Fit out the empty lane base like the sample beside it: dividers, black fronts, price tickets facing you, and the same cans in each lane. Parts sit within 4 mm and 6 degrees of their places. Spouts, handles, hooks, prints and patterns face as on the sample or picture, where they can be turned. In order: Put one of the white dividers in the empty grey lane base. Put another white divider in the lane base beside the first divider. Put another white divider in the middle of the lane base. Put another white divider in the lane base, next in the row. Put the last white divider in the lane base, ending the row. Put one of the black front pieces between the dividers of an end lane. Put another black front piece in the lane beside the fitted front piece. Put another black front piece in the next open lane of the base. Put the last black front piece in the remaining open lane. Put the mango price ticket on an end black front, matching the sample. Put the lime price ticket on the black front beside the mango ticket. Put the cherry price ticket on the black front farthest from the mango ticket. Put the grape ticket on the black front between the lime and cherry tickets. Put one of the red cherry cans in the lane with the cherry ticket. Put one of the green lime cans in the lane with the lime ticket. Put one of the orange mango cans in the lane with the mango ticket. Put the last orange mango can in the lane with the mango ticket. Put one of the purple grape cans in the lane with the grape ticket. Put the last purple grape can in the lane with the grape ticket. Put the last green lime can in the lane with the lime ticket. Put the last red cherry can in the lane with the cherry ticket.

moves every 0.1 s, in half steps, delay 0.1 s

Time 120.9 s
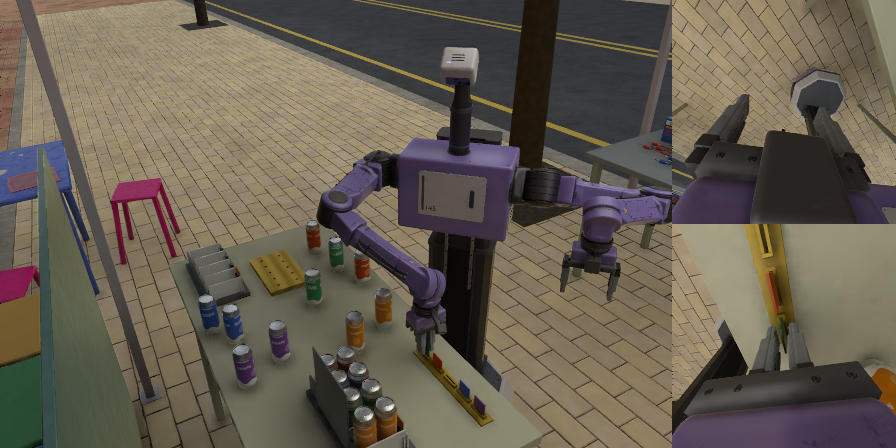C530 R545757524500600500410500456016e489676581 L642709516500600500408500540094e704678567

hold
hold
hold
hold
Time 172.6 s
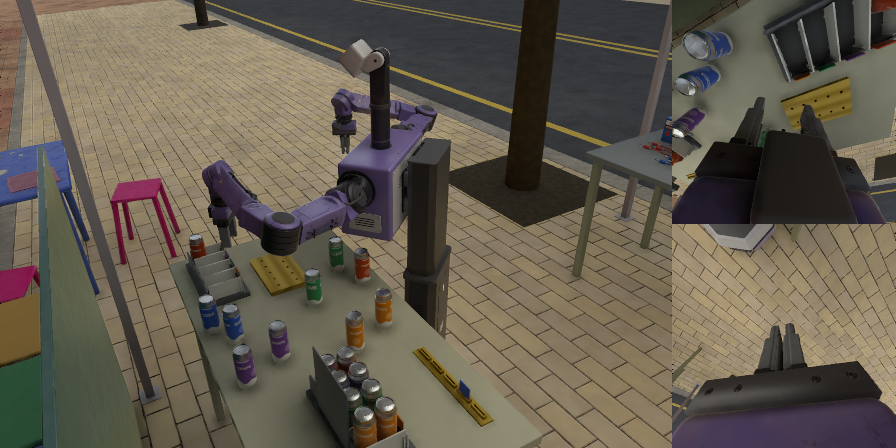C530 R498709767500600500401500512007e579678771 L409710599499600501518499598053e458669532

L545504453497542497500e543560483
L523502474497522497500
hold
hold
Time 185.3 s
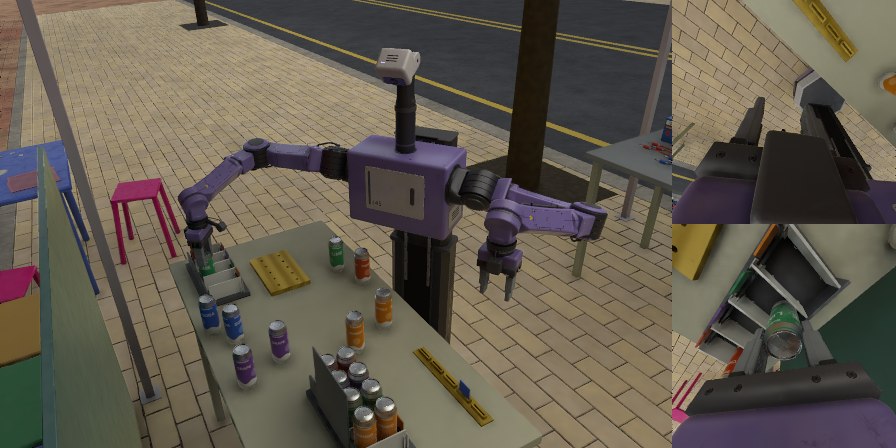C530 R379736617500600500482500402049e421674690 L588710521500600500418500558053e656684561

hold
R500502500500500500510
R500502500500500500504
hold
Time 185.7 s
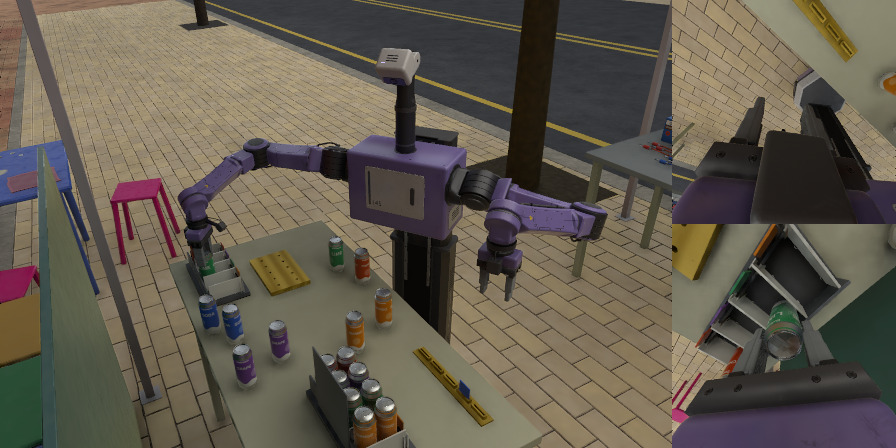C530 R379737617500600500482500402059e421674690 L588710521500600500418500558053e656684561

R500500500
hold
hold
hold
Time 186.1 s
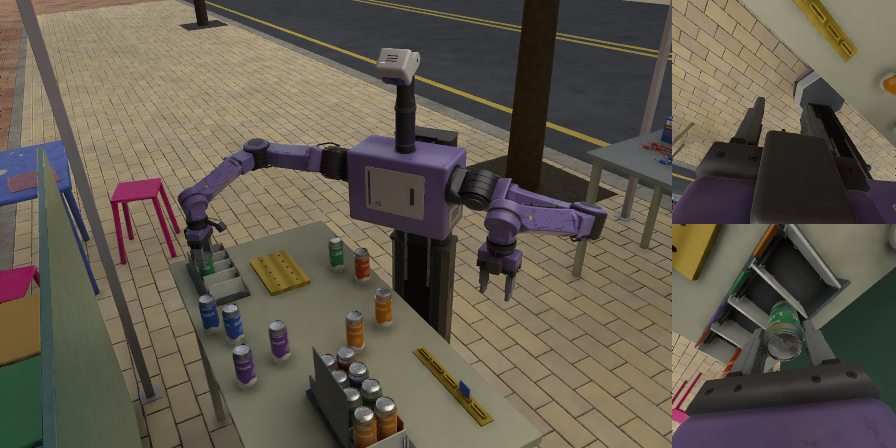C530 R379737617500600500482500402053e421674690 L588710521500600500418500558053e656684561

R500486500
R500470500
R500446500
R502434499
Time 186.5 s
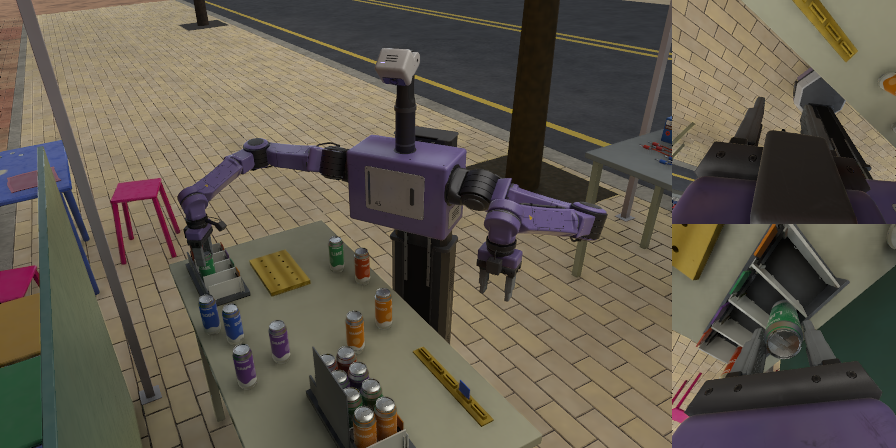C530 R379736617500600500482500402053e421674690 L588710521500600500418500558053e656684561

R504442498
R511462495500498500519
R534484487
R559496475500496500500
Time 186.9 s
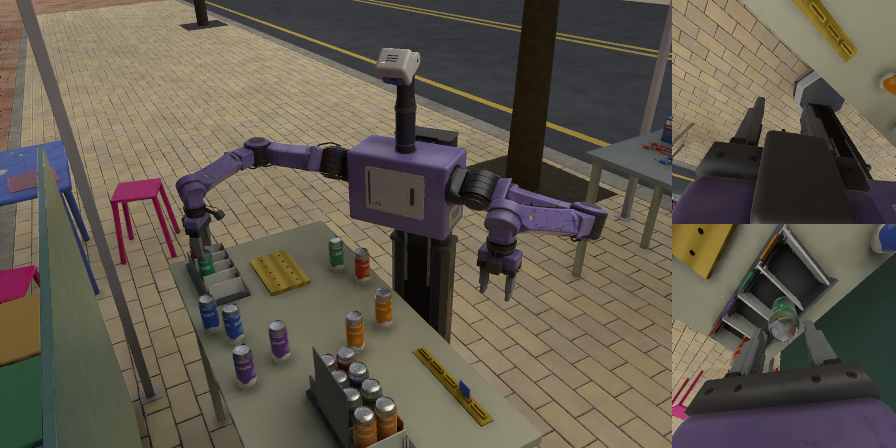C530 R380726617500600500482500402070e422673690 L588710521500600500418500558053e656684561

R596500460500494500500
R626500449500490500500
R647502442499490498500
R658502437499490498500e489492472
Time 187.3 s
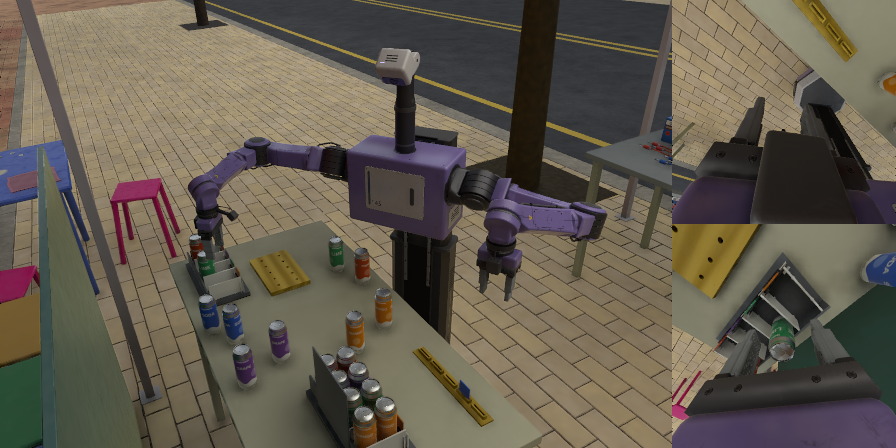C530 R390725612499600500485500401072e422673690 L588710521500600500418500558053e656684561

R662504435501490497500e485492456
R662504435499488498500e484484441
R663504434499488498500e482482427
R663502434499488498500
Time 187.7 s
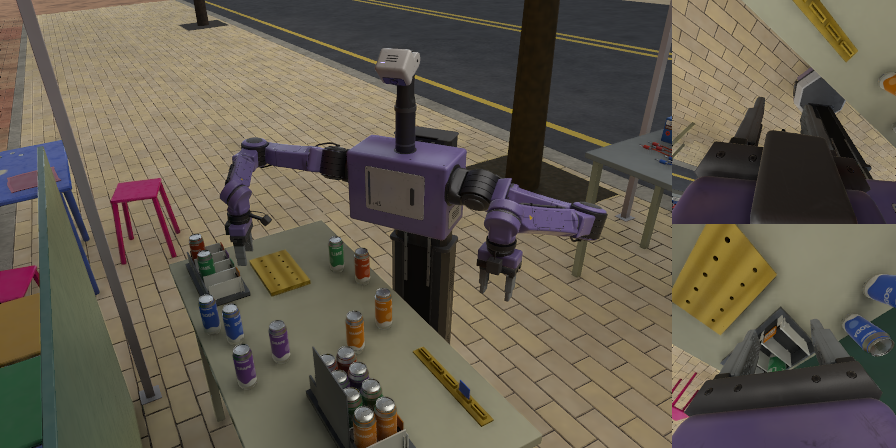C530 R416725602499600500490500400072e420671684 L588710521500600500418500558053e656684561

R663502434499488498500
R663504434499488498500
R663504434499490498500
R663504434499490498500
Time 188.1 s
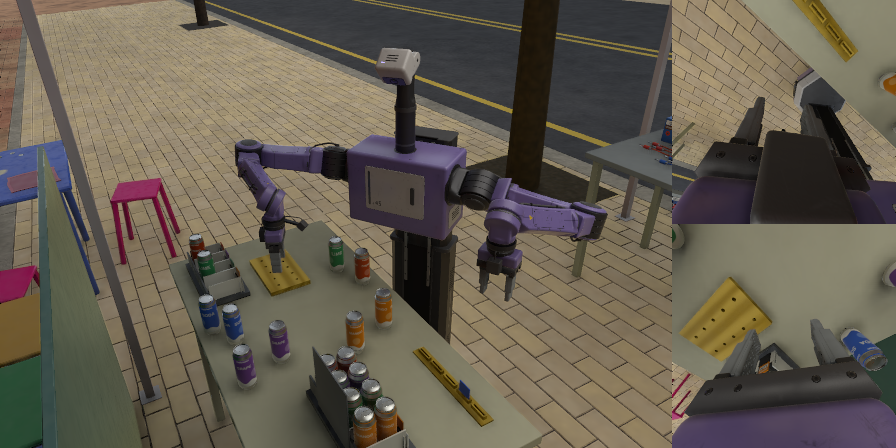C530 R443726591499600500497500400072e417666668 L588710521500600500418500558053e656684561

R663502434499490498500
R663502434499488498500e543494344
R665502433499488498500e557504344
R665502433498488496500e571506351
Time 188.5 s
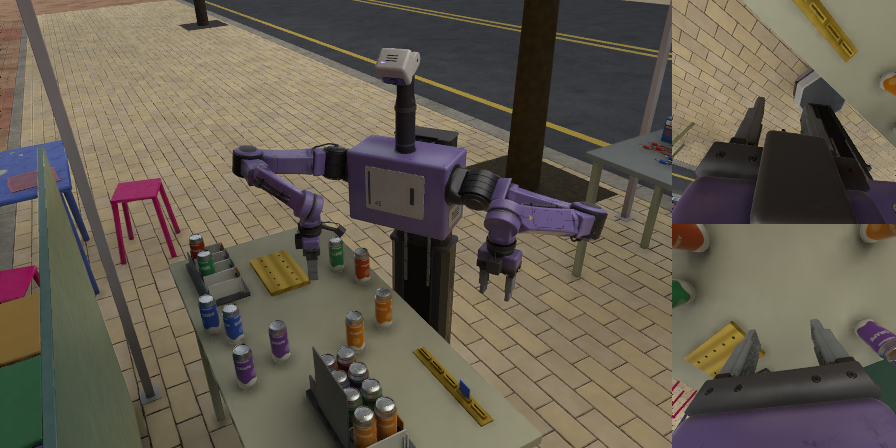C530 R474726578499600500504500400072e421663642 L588710521500600500418500558053e656684561

R665502433498490496500e587506357
R662504435498490496500
R651504440499490498500
R633504446499490498500
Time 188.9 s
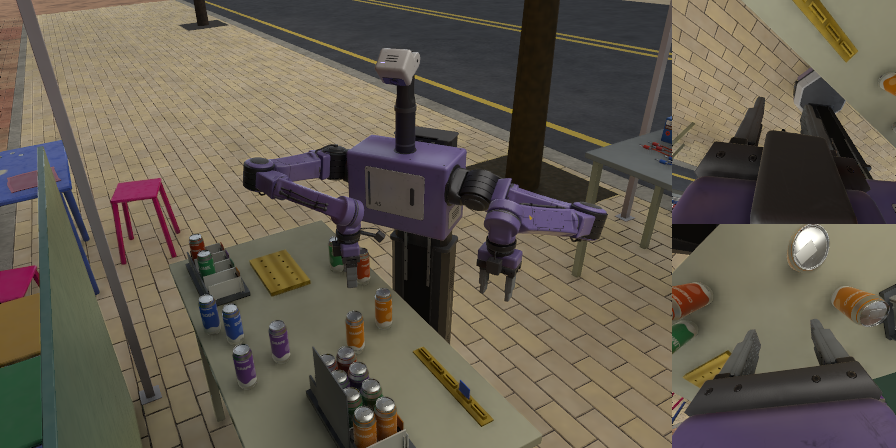C530 R501727567499600500511501401072e434664618 L588710521500600500418500558053e656684561

R603502460
R569500473
R537500485499498498500
hold
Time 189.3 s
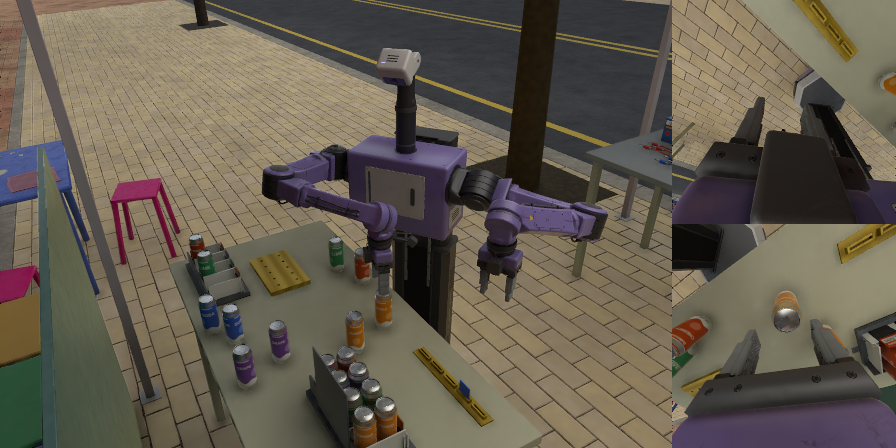C530 R520727560499600501515501401072e449664604 L588710520500600500418500558053e656684561

hold
hold
R499500498
hold
R496506500
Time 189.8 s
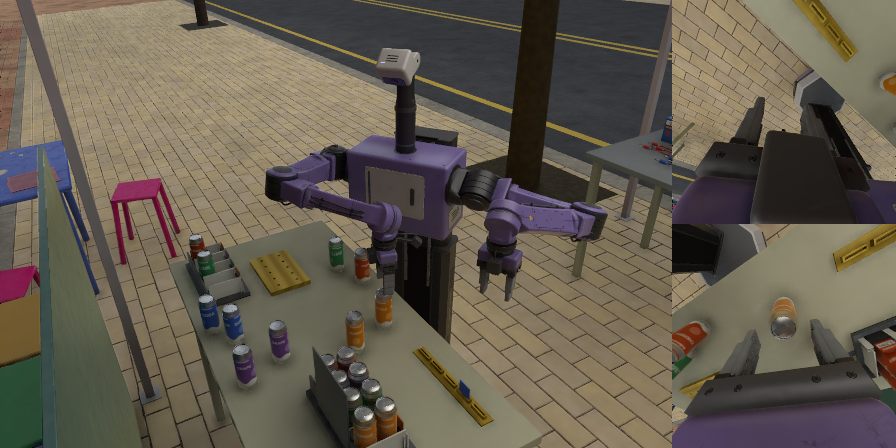C530 R522727559500600501515501401072e451664603 L588710521500600500418500558053e656684561

R492514502497498499500
R492532502
R495554502
R498568501
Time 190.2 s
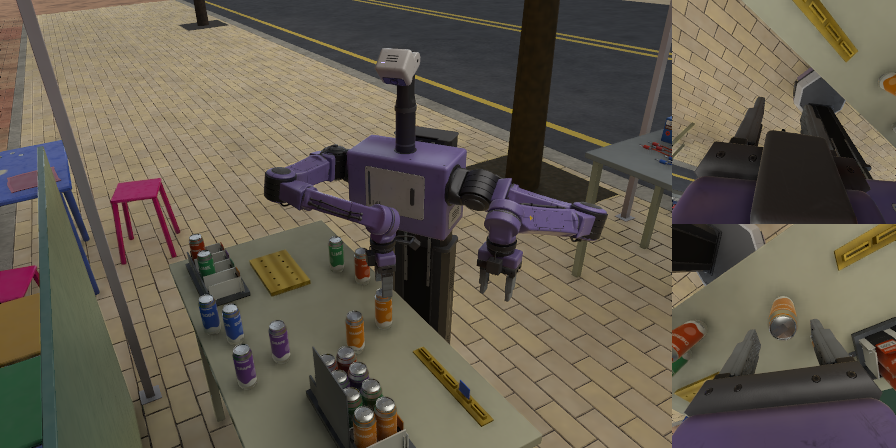C530 R521730559500600499516499401072e450665604 L588710521500600500418500558053e656684561

R500568500
R500554500
R501532502
hold
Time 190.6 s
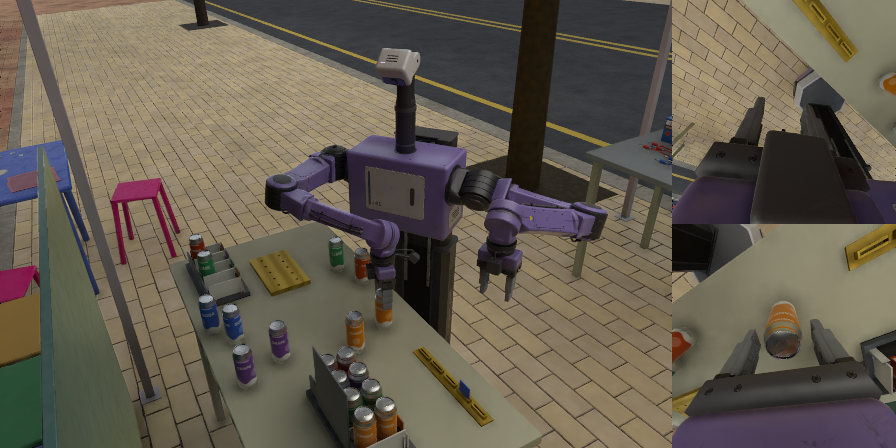C530 R520741559500600500516500401072e450671603 L588710520500600500418500558053e656684561

hold
R500500500500500500492
hold
hold
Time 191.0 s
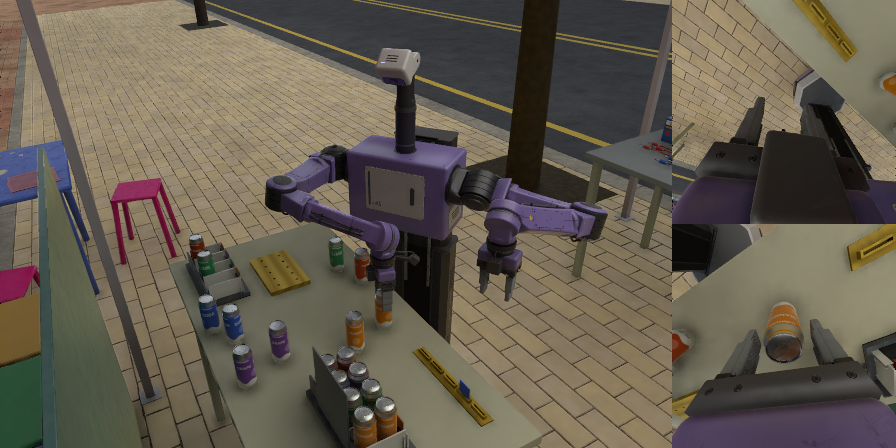C530 R520742559500600499516499401063e450672603 L588710521500600500418500558053e656684561

R500498500500500500492
hold
R500498500500500500492
hold
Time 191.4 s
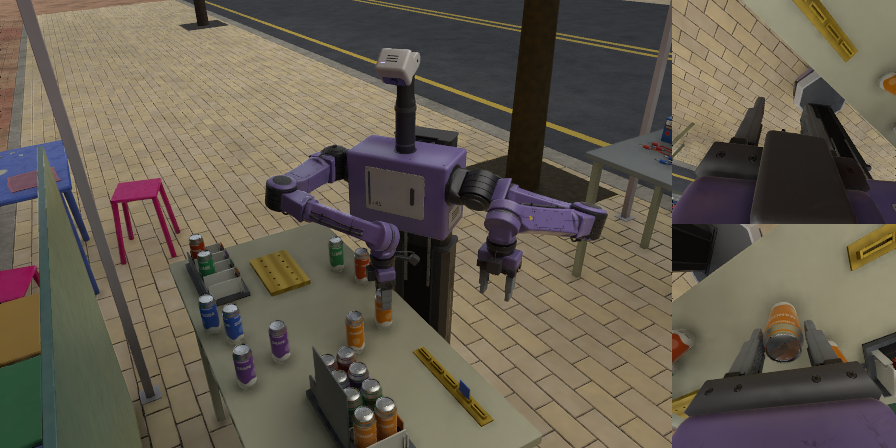C530 R520742559500600499516499401049e450672603 L588710521500600500418500558053e656684561

R500500500500500500492
hold
R500500500500500500492
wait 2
R500486500
R498468501
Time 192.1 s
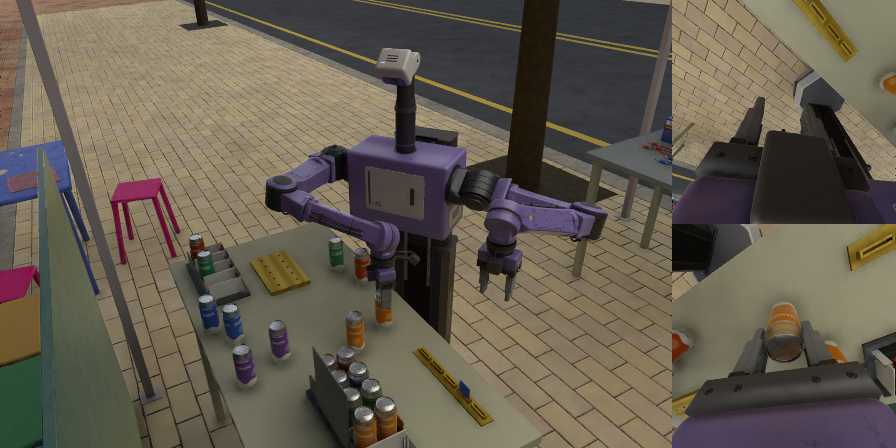C530 R520742559500600500516500401048e450672603 L588710521500600500418500558053e656684561

R495432502
R487400506500504500500
R465372514500512500500e470440531
R435358521500524500500
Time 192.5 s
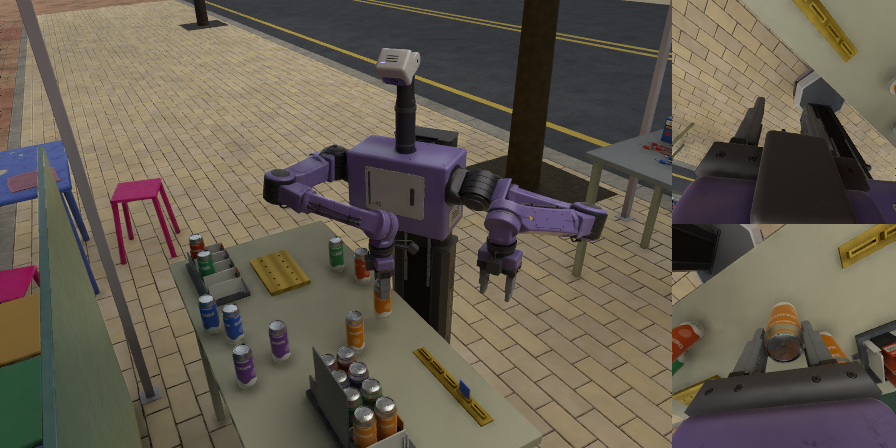C530 R519730559500600499515499401048e449667604 L588710520500600500418500558053e656684561

R397362534500538500500
R366376544502548499500
R345408551502556499500
R336438555503560501500
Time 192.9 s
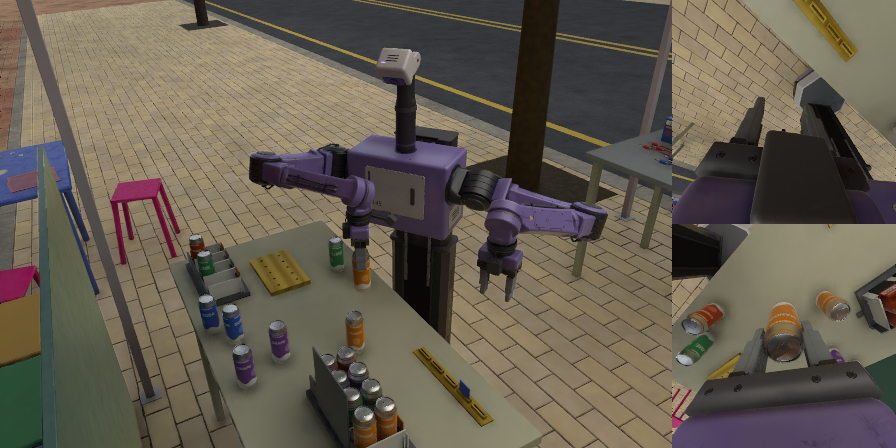C530 R502708565501600499494499400048e438656615 L588710520500600500418500558053e656684561

R334470556503562501500
R332488557501562502500
R332496555501562502500
R332500557501562502500e457528632
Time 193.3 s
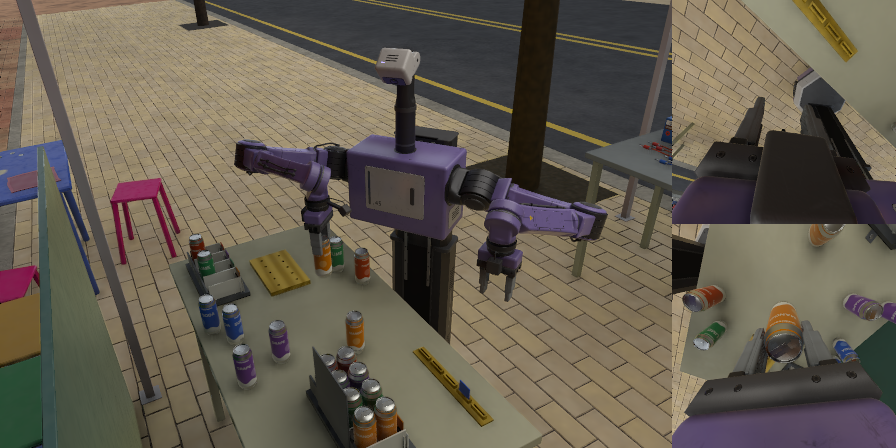C530 R475702574501600499460499408048e425655638 L588710521500600500418500558053e656684561

R332500557502562499500
R332502557502562499500
R332500555503562501500
R332500555501562502500
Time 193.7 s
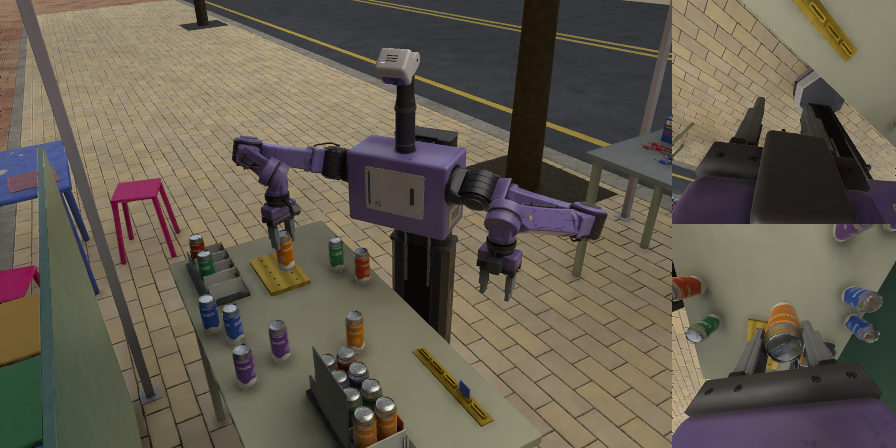C530 R447702583501600499430500428048e419659660 L588710521500600500418500558053e656684561

R332502555501562502500
R332502557501562502500
R332502557501562502500
R334500556501560502500
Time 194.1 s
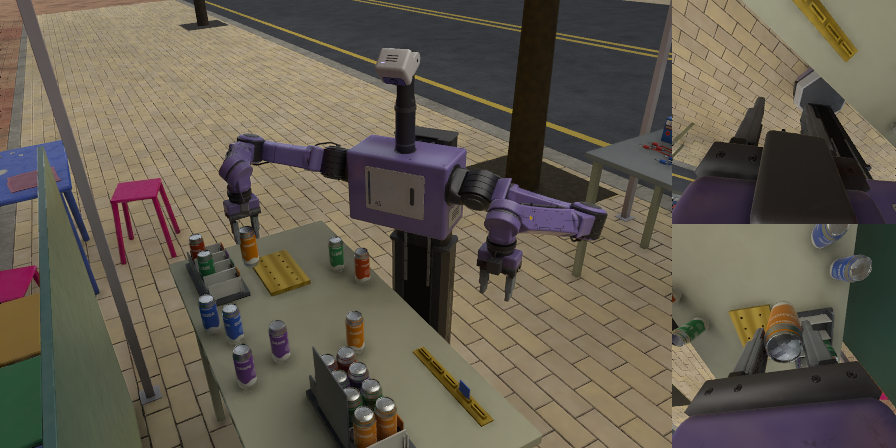C530 R419702592501600499410500457048e418663674 L588710521500600500418500558053e656684561

R343502552500558500500
R359500547502552499500
R389502537501540502500
R422502527501528502500
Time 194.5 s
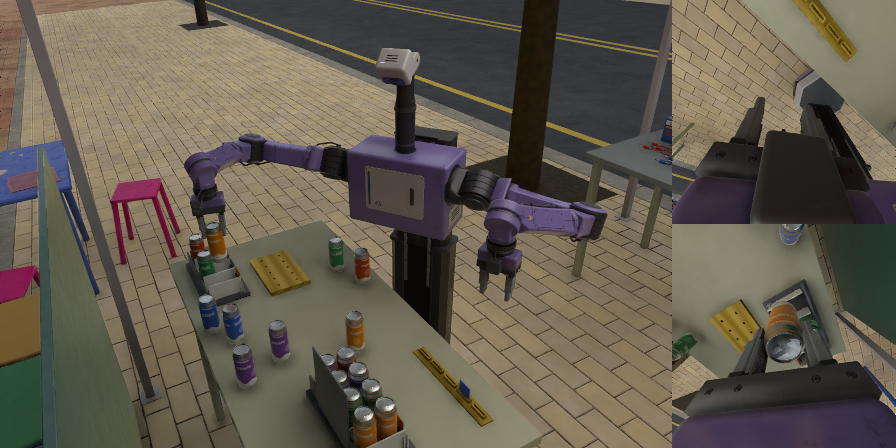C530 R394703600501600499401501488048e419665679 L588710521500600500418500558053e656684561

R456514515501516502500
R481530506
R495560502
R500580500
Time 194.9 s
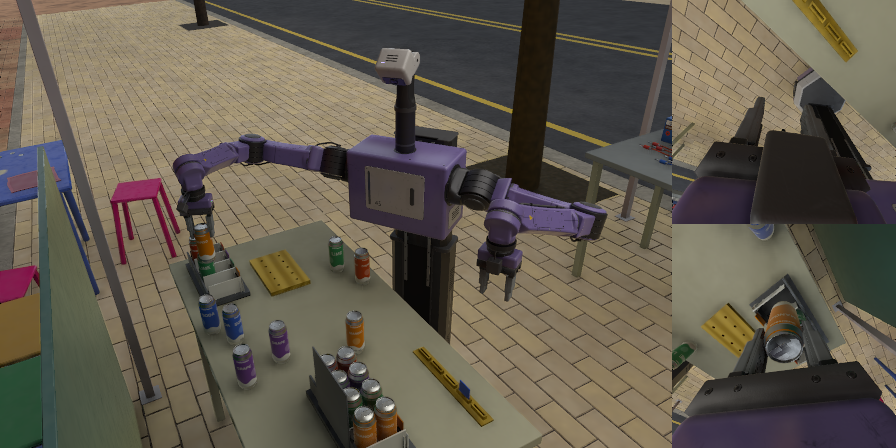C530 R386706603500600499400500498048e419665679 L588710521500600500418500558053e656684561

R501578502
R501560502e499524507
R501534502
hold
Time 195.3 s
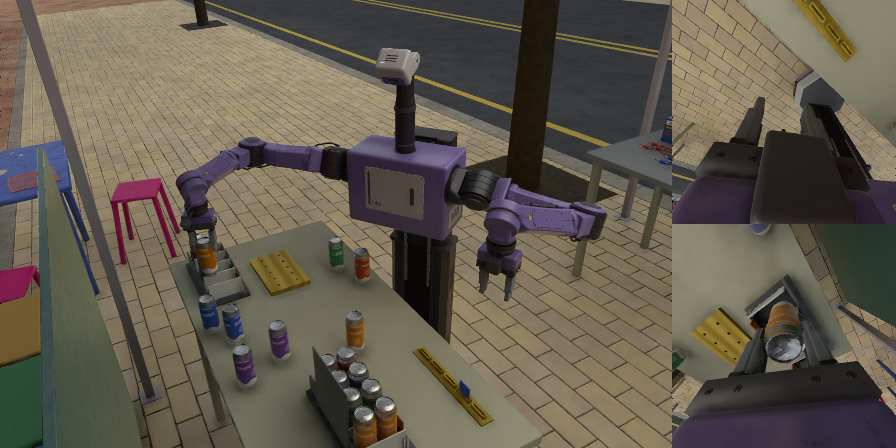C530 R386718603501600500400500498048e419669680 L588710521500600500418500558053e656684561

hold
hold
R500502500501498502500
R500512500501494502500
R502534499
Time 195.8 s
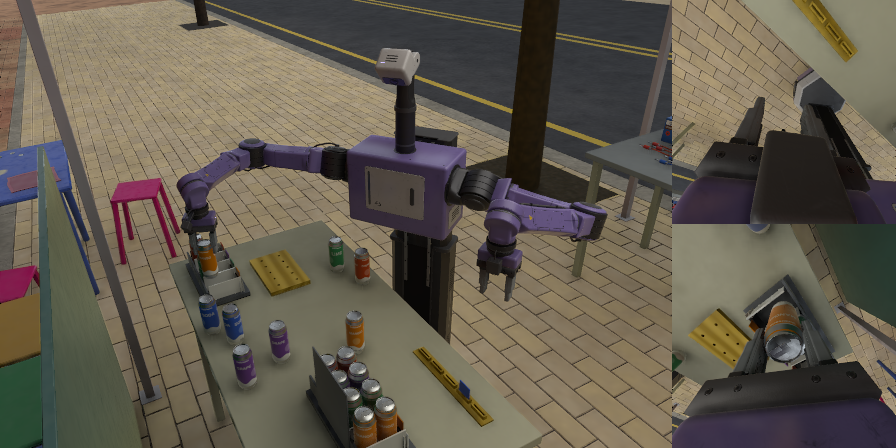C530 R386719603500600500400500497048e419670681 L588710521500600500418500558053e656684561

R503558501
R501576502
R501582502
R500570500
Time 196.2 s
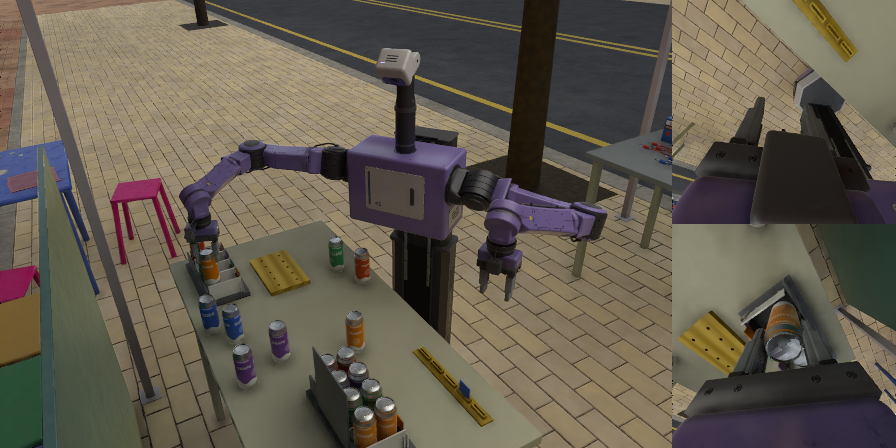C530 R386729603500600500400500495048e419672681 L588710521500600500418500558053e656684561

R502550499
R500526500
hold
hold
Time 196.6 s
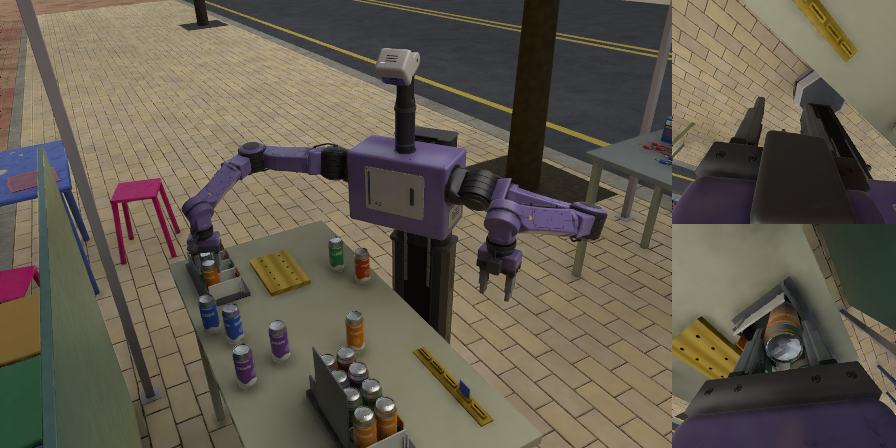C530 R386738603500600500400500495048e418673680 L588710521500600500418500558053e656684561

hold
hold
R500502500500500500510
R500502500500500500506
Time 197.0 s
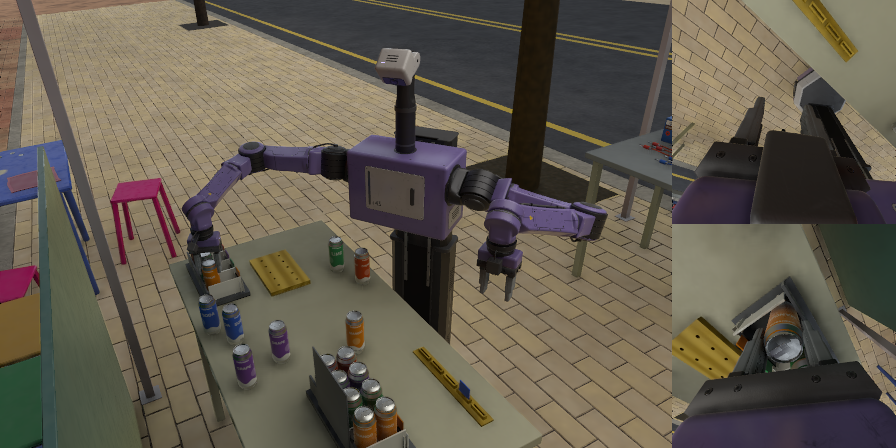C530 R386738603500600500400500495048e419673681 L588710521500600500418500558053e656684561

hold
hold
hold
hold
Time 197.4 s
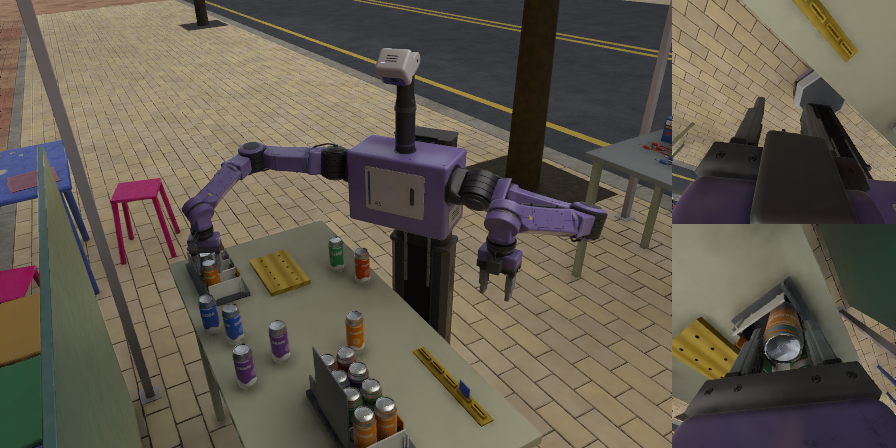C530 R386738603500600500400500495054e419674680 L588710521500600500418500558053e656684561

hold
hold
hold
R500486500
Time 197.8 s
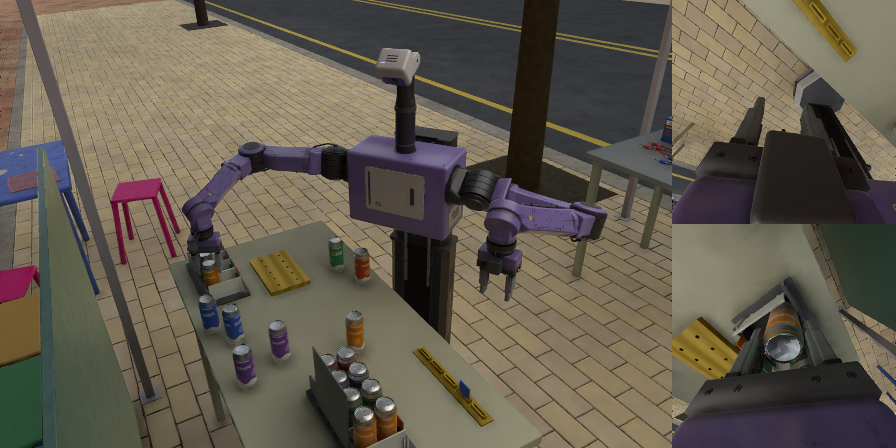C530 R386738603500600500400500495054e419674680 L588710521500600500418500558053e656684561

R500470500
R500444500
R502430499
R502436499
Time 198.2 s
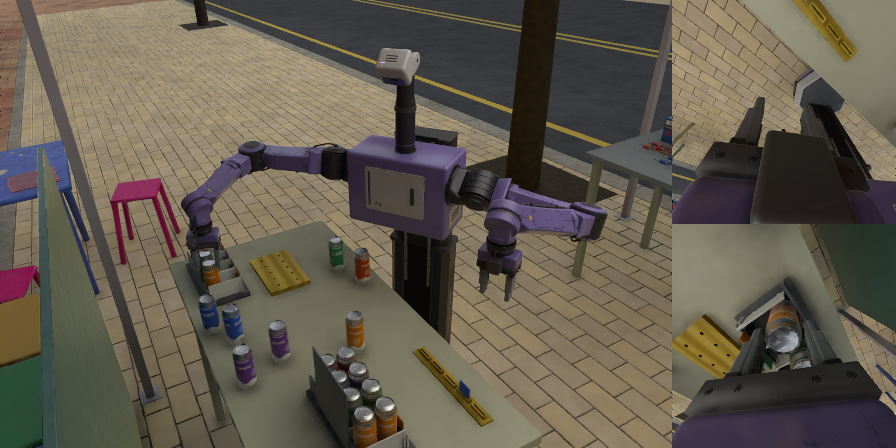C530 R386732603500600499400500495054e419673681 L588710521500600500418500558053e656684561

R505456498500500500518
R521480488500502500500
R540494477
R572500456500504500500
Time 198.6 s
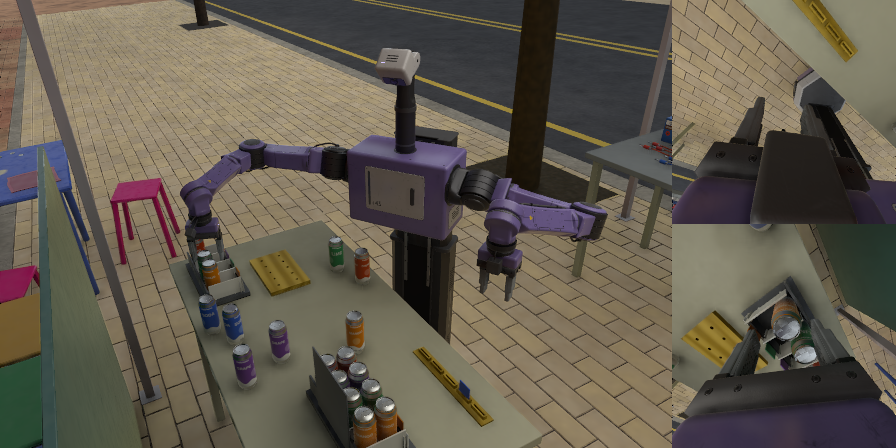C530 R388725602499600499400499495072e419671681 L588710521500600500418500558053e656684561

R600502439500506500500
R624502424500508500500
R638502417502510499500
R645502414501510497500e492498425
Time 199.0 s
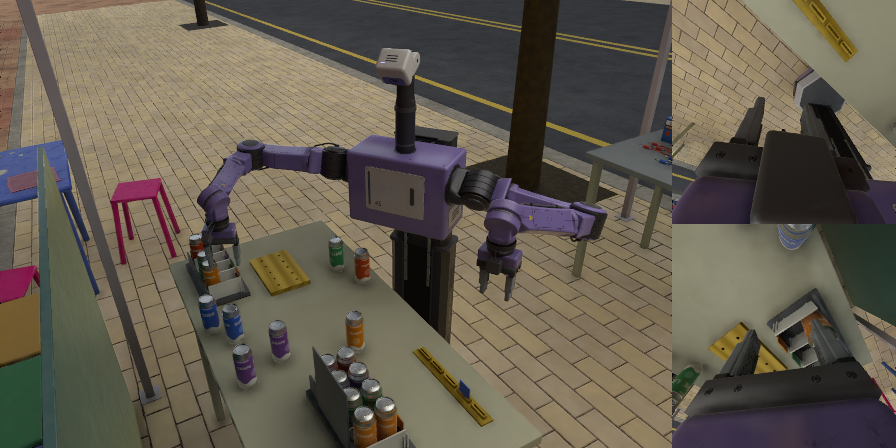C530 R402725594499600499400499498072e418670676 L588710521500600500418500558053e656684561

R645504414499510498500e495498417
R647504413499510498500e500498403
R647504413499510498500e506494394
R646502411499510498500e515498383
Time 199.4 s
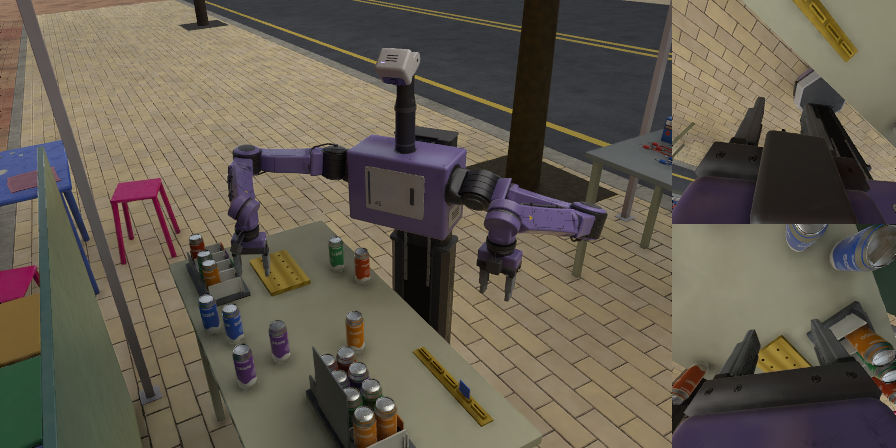C530 R429726577499600500400499505072e417669662 L588710521500600500418500558053e656684561

R646502411499510498500
R646504411499510498500
R646502411499508498500
R646504411500508500500
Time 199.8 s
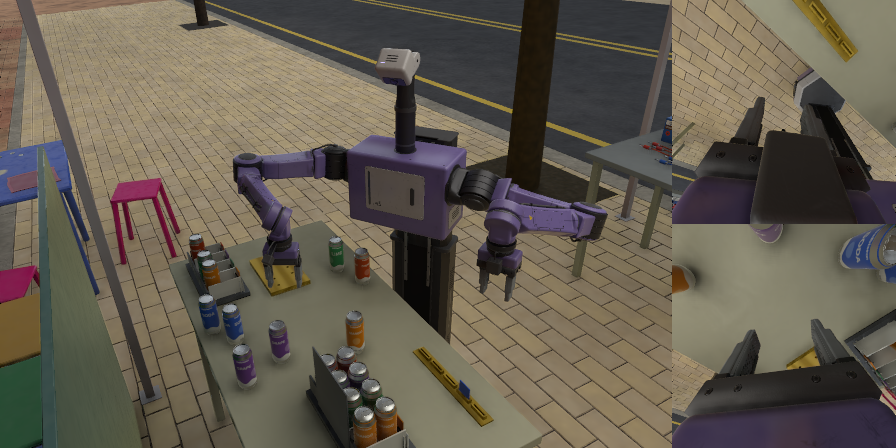C530 R450726564500600500401500510072e420668642 L588710521500600500418500558053e656684561

R646502411498510501500
R648502410498510501500
R645502412497510499500
R633504420499508498500
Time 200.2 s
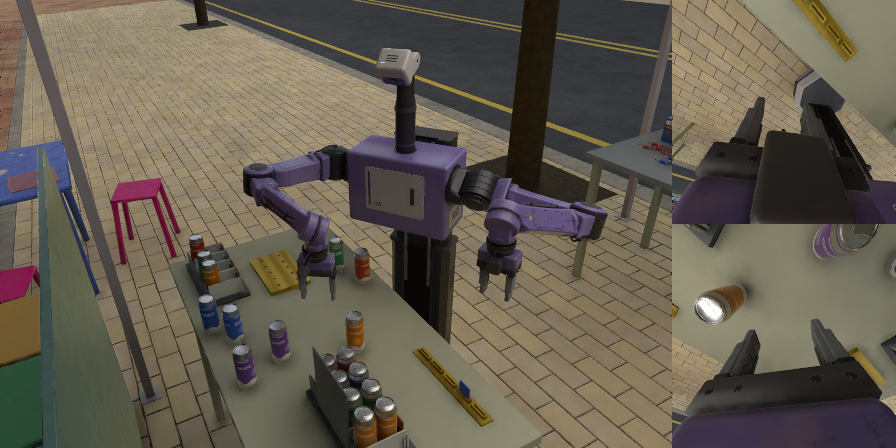C530 R478727547499600501401499516072e431668620 L588710521500600500418500558053e656684561

R615502430499508498500
R588502447
R558502463497504499500e552510461
R530502480e527510481
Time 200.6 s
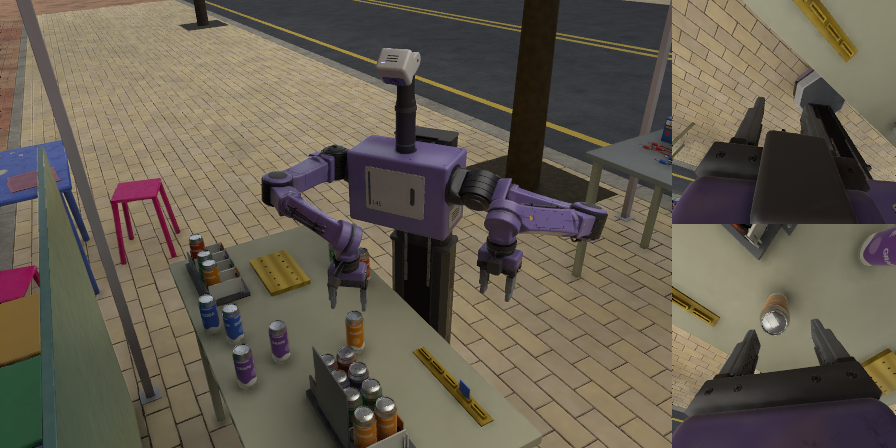C530 R497727536500600501402499520072e447669605 L588710520500600500418500558053e656684561

Re508510494
hold
hold
hold
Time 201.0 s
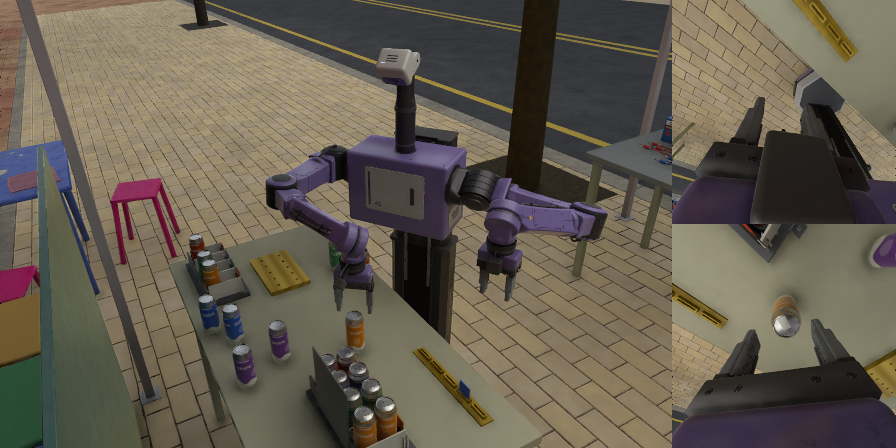C530 R499728534500600500402500521072e450670602 L588710521500600500418500558053e656684561

hold
R496508502500504500500
R493522503500506500500
R493544503
R497562503
R499568503
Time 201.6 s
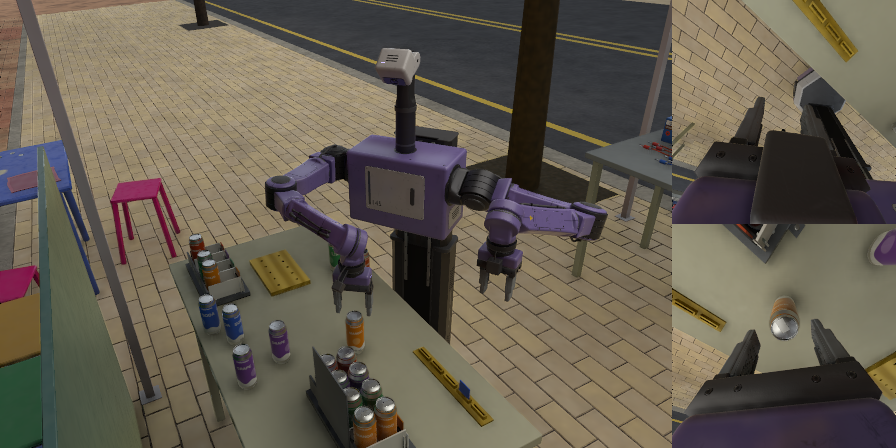C530 R499731535500600500403500523072e450672603 L588710521500600500418500558053e656684561

R501562502
R500542500
hold
hold
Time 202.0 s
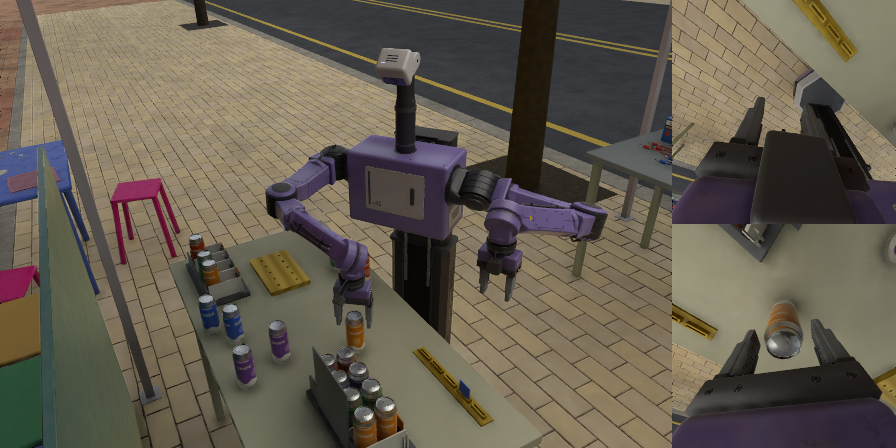C530 R499741535500600500403500523072e450678603 L588710521500600500418500558053e656684561

R500500500500500500492
hold
R500500500500500500492
hold
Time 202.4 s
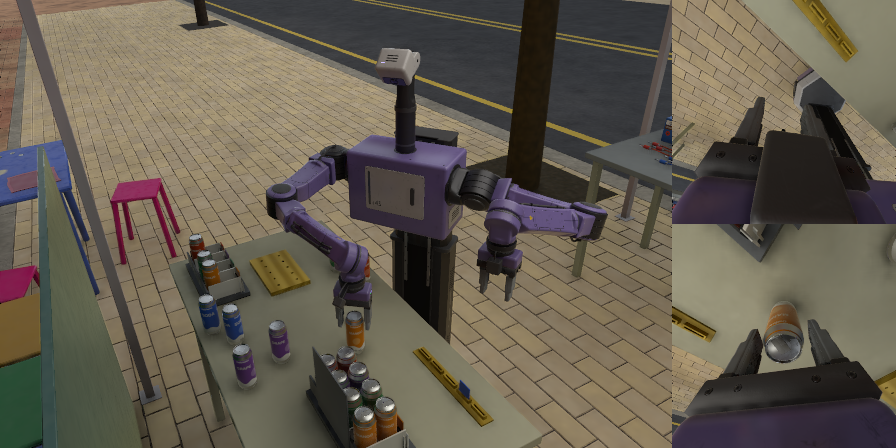C530 R499742535500600500403500523064e450678603 L588710521500600500418500558053e656684561

R500500500500500500492
hold
R500500500500500500492
hold
